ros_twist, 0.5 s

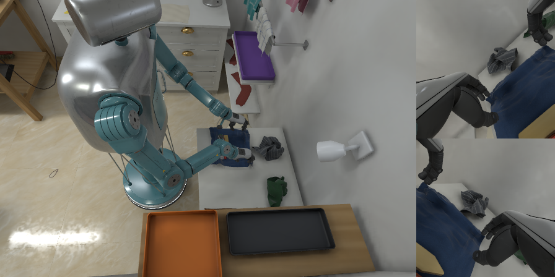R 534 -131 51, 18 0 -98, 98 -1 18, 40, tips 15 20 124, 21 74 126, 4 74 125. L 534 67 51, 18 0 -98, -98 0 -18, 40, tips 15 -19 124, 21 -74 126, 4 -75 125. Base. Camera 239 -595 1079, 10 50 -86, 99 -7 8

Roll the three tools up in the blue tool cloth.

right_twist: {linear: {x: -0.149, y: 0.005, z: 0.004}, angular: {x: 0.00, y: 0.22, z: 0.00}}
right_gripper: {position: 0.040}
right_thumb: {thumb_x: 0.000, thumb_y: 0.000, thumb_z: 0.000}
right_index: {index_x: 0.000, index_y: 0.000, index_z: 0.000}
right_middle: {middle_x: 0.000, middle_y: 0.000, middle_z: 0.000}
left_twist: {linear: {x: -0.149, y: 0.004, z: 0.005}, angular: {x: 0.00, y: 0.22, z: 0.00}}
left_gripper: {position: 0.040}
left_thumb: {thumb_x: 0.000, thumb_y: 0.000, thumb_z: 0.000}
left_index: {index_x: 0.000, index_y: 0.000, index_z: 0.000}
left_middle: {middle_x: 0.000, middle_y: 0.000, middle_z: 0.000}
cmd_vel: {linear: {x: 0.000, y: 0.000}, angular: {z: 0.000}}
